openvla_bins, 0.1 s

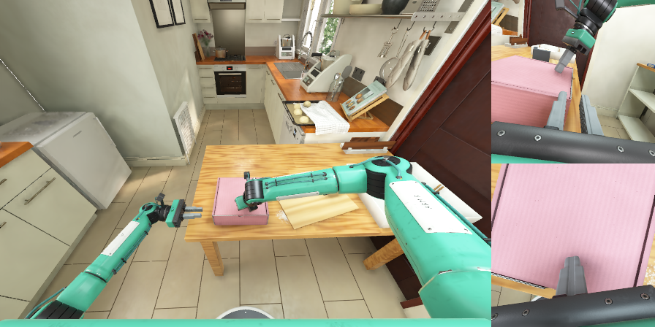R 2 189 750, -15 44 89, 92 -28 29, 0. L -201 212 708, 100 -1 2, 2 64 -77, 20. Base. Head 0 42. Camera 749, 0 -74 -67

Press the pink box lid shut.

128 128 128 128 128 128 1 128 128 128 128 128 128 46 128 128 128 128 128
